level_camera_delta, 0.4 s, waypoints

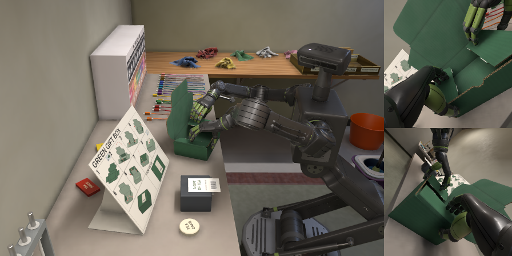R 49 726 1380, -43 83 -36, -26 -49 -83, 52, tips 15 13 124, 21 81 125, 4 79 125, -12 80 121, -28 82 109. L 57 735 1193, -30 95 -2, 90 28 -33, 79, tips 15 1 124, 21 -91 125, 5 -94 125, -11 -88 120, -27 -89 109. Base. Camera 804, 1 49 87, 100 -2 0

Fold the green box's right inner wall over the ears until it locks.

R499507500502501500498t500501500i500500501m500500500r500500500l500500500 L499511495500498496496t500498500m499502500r498501502l500499500 B500500500
